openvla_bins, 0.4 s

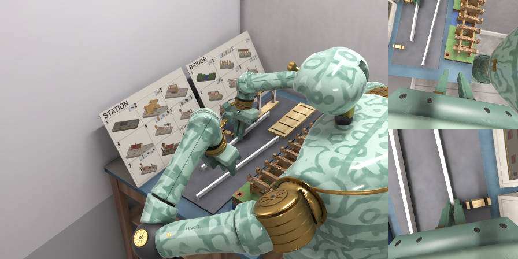R 165 25 1664, -11 90 42, -76 -35 55, 7. L 94 107 1214, 34 55 76, 70 40 -60, 22. Base. Camera 1037, -5 -81 -59

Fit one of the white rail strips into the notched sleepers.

128 118 121 128 128 128 17 128 128 128 128 128 128 52 128 128 128
